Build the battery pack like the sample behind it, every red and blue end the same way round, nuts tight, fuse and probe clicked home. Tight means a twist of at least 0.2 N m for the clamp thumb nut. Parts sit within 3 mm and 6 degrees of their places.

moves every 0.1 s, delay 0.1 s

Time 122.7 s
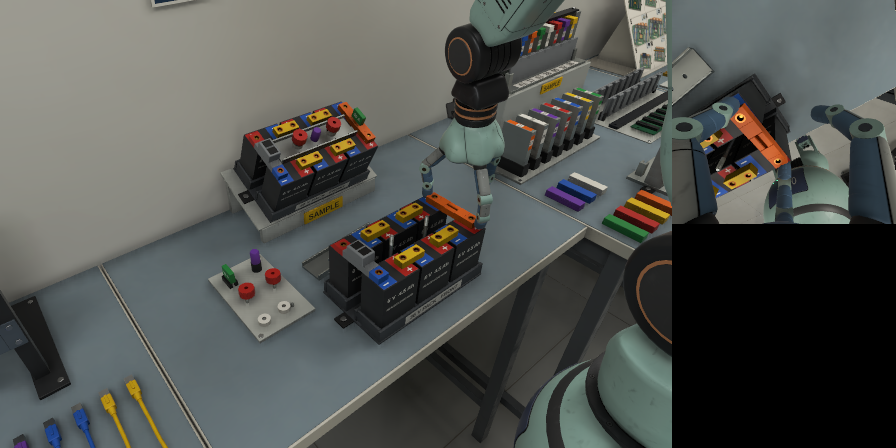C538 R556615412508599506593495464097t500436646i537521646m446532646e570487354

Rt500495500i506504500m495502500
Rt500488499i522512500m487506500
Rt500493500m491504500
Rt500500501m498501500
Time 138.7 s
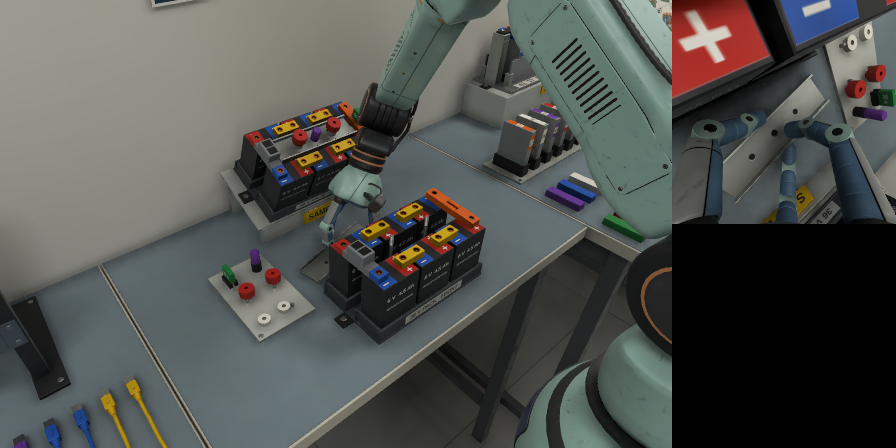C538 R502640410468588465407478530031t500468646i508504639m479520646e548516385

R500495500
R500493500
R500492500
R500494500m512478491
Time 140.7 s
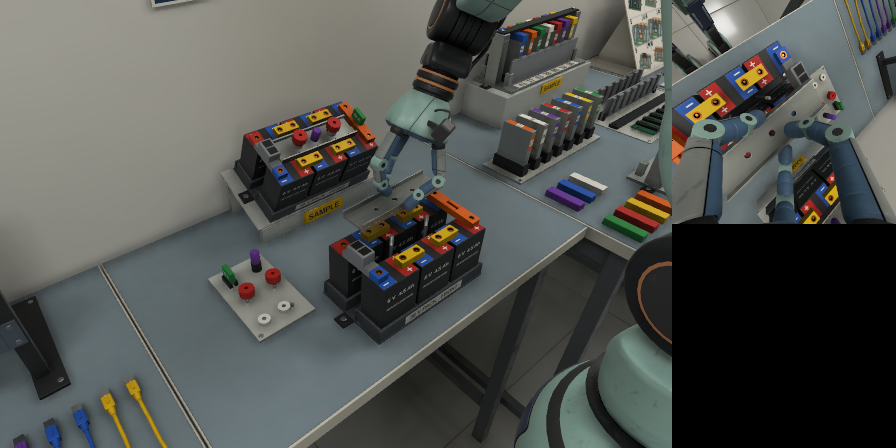C538 R524601394464588469413480545033t500467647i508504639m474517647e569487353

R507517496
R502512499500500499500
hold
hold
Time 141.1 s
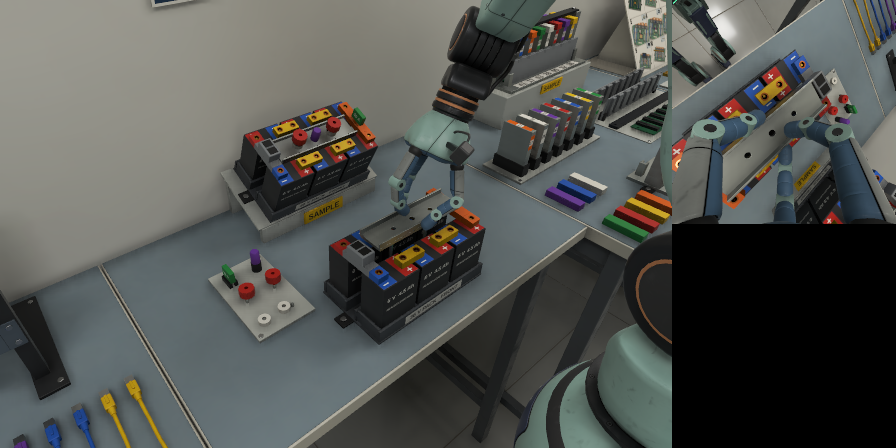C538 R529606391464588470414481548033t500467647i508504639m474517647e570487354

R500500500
hold
R499501500501498501500
R498502499501497501500
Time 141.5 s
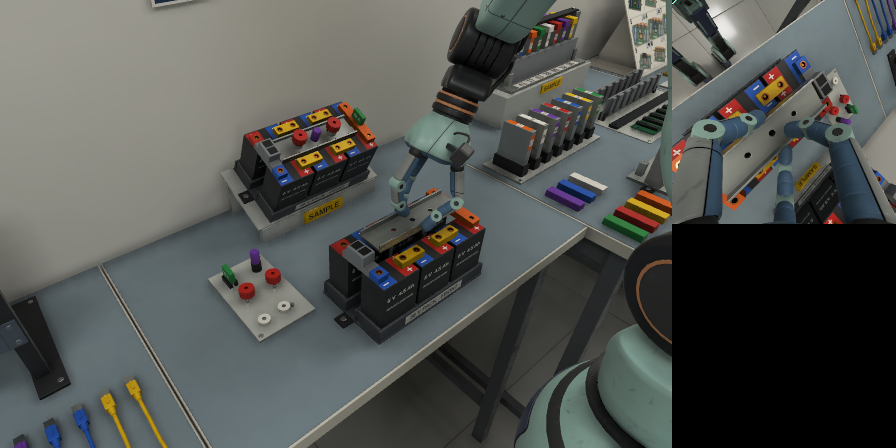C538 R529606391464588470414482548033t500467647i508504639m474517647e570487354

R499503499501498501500
R500504500
R500505500
R500505500
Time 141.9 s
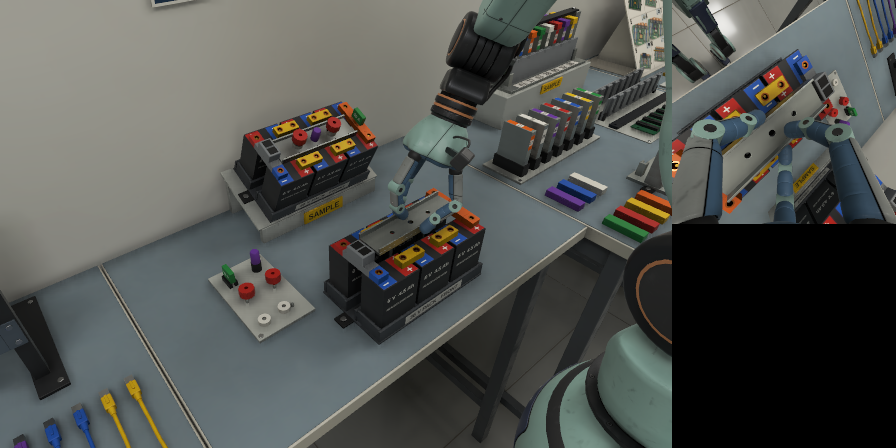C538 R528608390464588470413480545033t500467647i508504639m474517647e569487355

R500505500
R500505500
R500505500
R500505501
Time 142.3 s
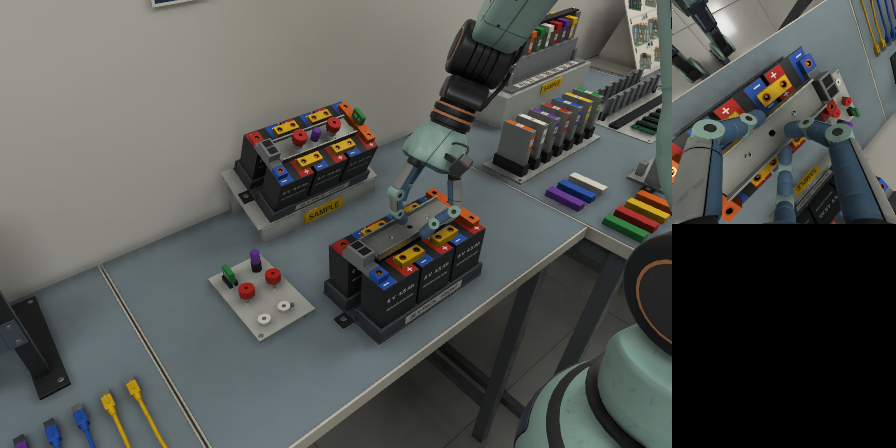C538 R528610390464588470413480545033t500467647i508504639m474517647e569488356

R500505501
R500504500
R500505499
R500505500
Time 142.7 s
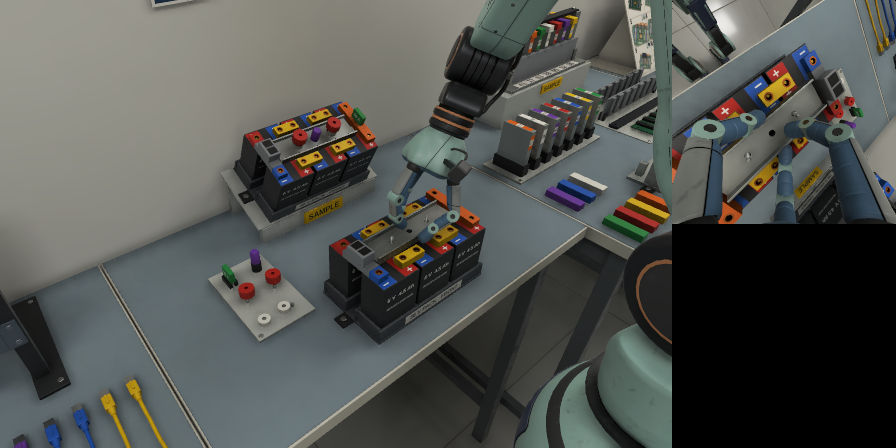C538 R528612390464588470413480545033t500467647i508504639m474517647e568489358

hold
R500500500
hold
hold
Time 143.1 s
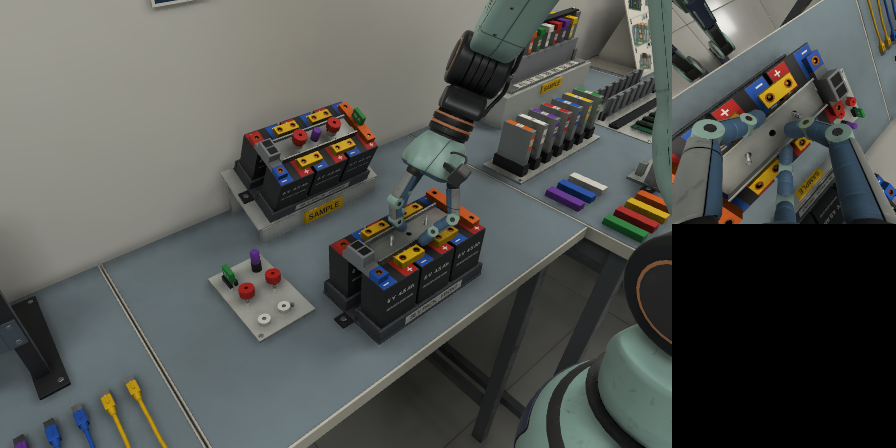C538 R528613390464588470413480545032t500467647i508504639m475517647e568489359

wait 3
Rt501513496m512487494
Rt500504499m503494499
Rt500499500i501501500m499500500
Rt500497500i503502500m497501500
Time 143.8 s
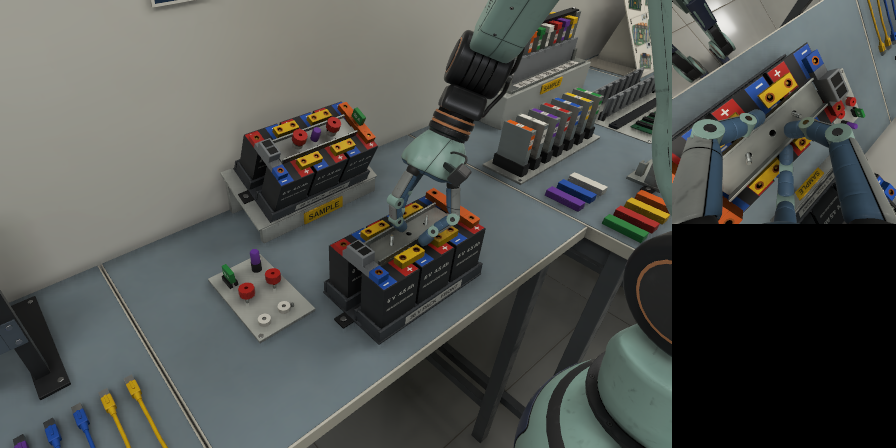C538 R528613390464588470413480545033t500467647i508504639m475518647e568489359

Rt500496500i505503501m495502500
Rt500495500i515509505m494501500
Rt500497500i517510506m493500500
Rt500502500i515509505m493499500
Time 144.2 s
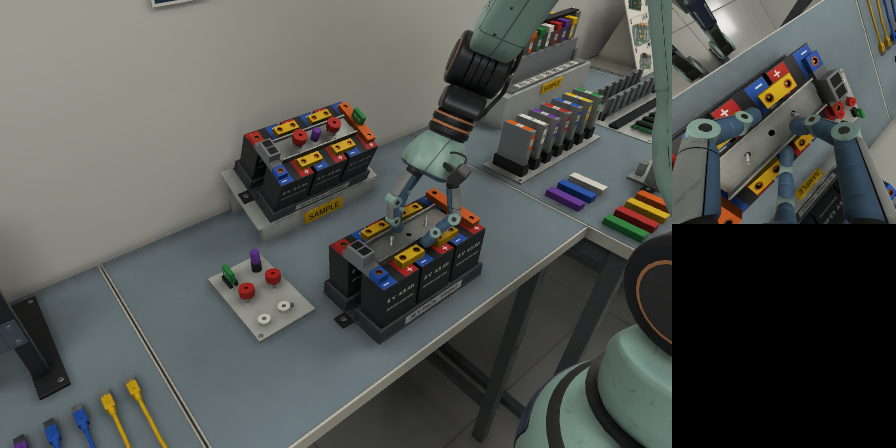C538 R528613390464588470413480545046t500462647i517510642m472520647e568489359

R500500501i510506503m493498500
R499497500m493498500
R498492499i503502501m492498500
R498487498501500499500
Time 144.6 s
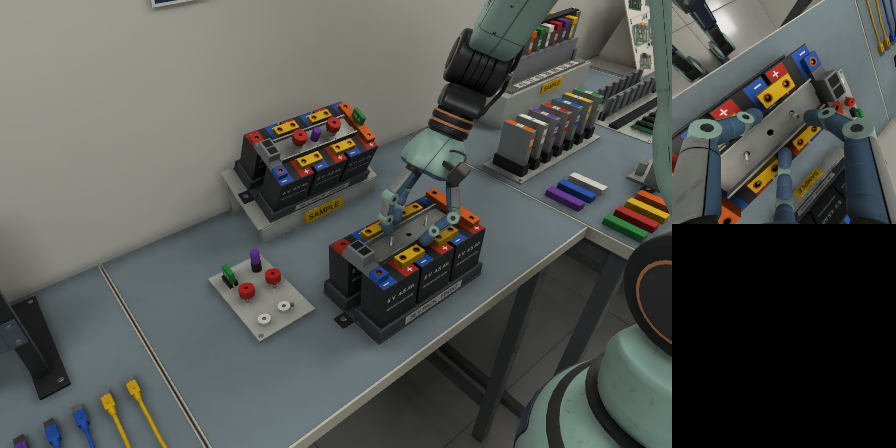C538 R528612390464588470413480545056t500464647i530517646m468518646e568489358

R496483498503500496500m501500500
R491485497507500491500m504500500
R486488496511500486500
R482490495515500482500
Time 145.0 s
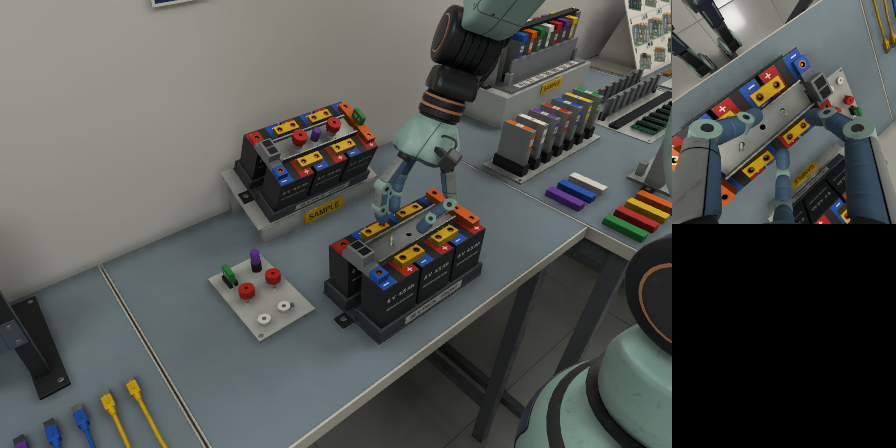C538 R526606390473593477411485543057t500464647i530518646m467518646e569486351

R480490496518500481500
R483491497515500485500
R488494498510501490500
R494497500505501495500
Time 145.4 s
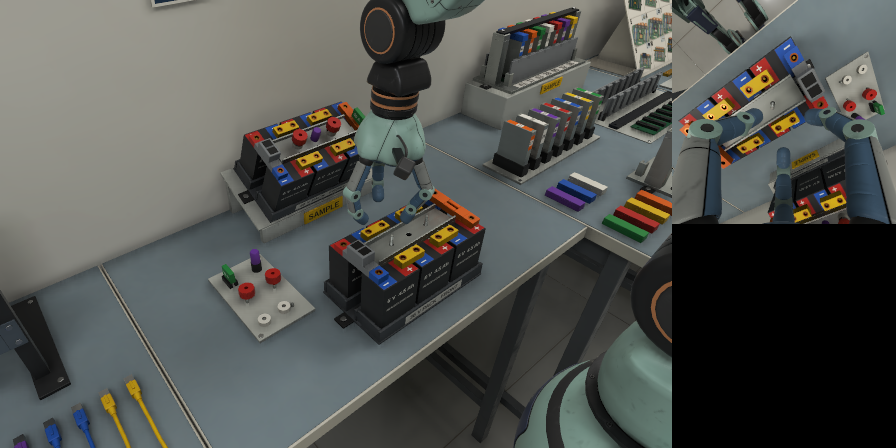C538 R519602389497600497409499541056t500464647i530518646m468518646e567484343

hold
hold
R501501500500500500500
hold
Rt500499500i501501501
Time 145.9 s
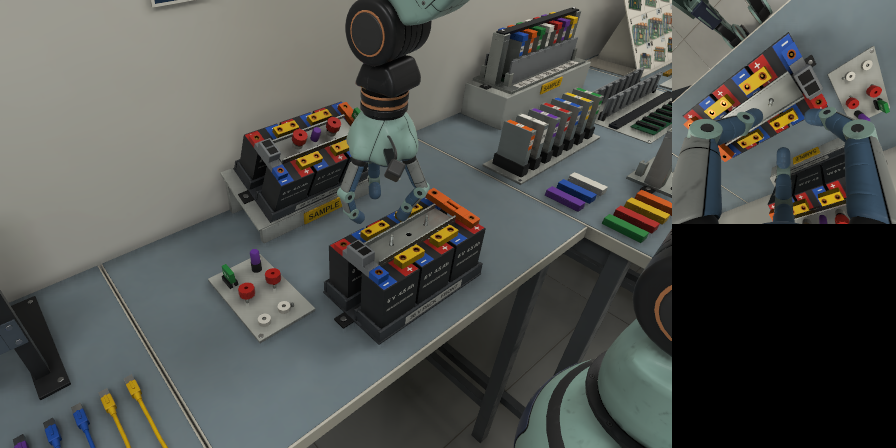C538 R518602389500600500409500542056t500464647i530518646m468518646e566484342

Rt500493502i506504502m495504502
Rt500478504i519511504m482511504
Rt500468502i531518501m469518502
Rt500464498i533519498m467519498
